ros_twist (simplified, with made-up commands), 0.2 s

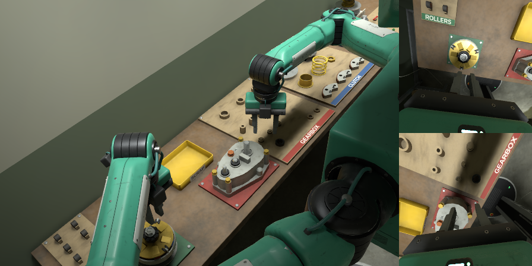R 434 -82 114, 0 0 -100, -84 -53 0, 46. L 438 359 175, 0 0 -100, -1 -100 0, 19. Base. Camera -32 628 880, 54 -51 -67, -75 -66 -10

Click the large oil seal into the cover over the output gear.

right_twist: {linear: {x: -0.030, y: -0.180, z: -0.110}, angular: {x: 0.02, y: 0.03, z: 0.62}}
right_gripper: {position: 0.046}
left_twist: {linear: {x: 0.000, y: 0.000, z: 0.000}, angular: {x: 0.00, y: 0.00, z: 0.00}}
left_gripper: {position: 0.019}
cmd_vel: {linear: {x: 0.000, y: 0.000}, angular: {z: 0.00}}
